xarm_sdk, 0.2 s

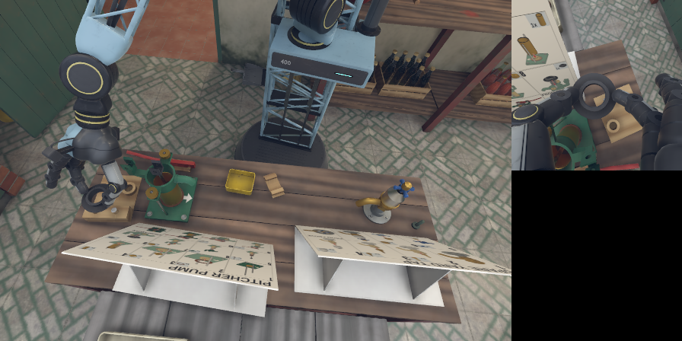R 805 -391 216, 53 -10 -84, -16 -99 1, 49, tips 0 -38 175, 30 95 176, 0 34 178, -30 95 176. Base. Camera 964 27 780, -50 -10 -86, -27 96 5
arm.set_servo_cartesian([804.8, -390.9, 216.3, 179.3, -32.6, -8.9])
arm.set_gripper_position(275)
arm.move_thumb(0.0, -38.3, 175.1)
arm.move_index(30.3, 94.8, 176.2)
arm.move_middle(0.0, 34.3, 178.0)
arm.move_ring(-30.3, 94.7, 176.5)
base.move(0.0, 0.0, 0.0)

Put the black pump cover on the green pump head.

arm.set_servo_cartesian([769.5, -363.6, 248.0, 179.2, -31.9, -11.3])
arm.set_gripper_position(193)
arm.move_thumb(0.0, -24.4, 172.1)
arm.move_index(30.3, 94.5, 176.3)
arm.move_middle(0.0, 11.4, 170.9)
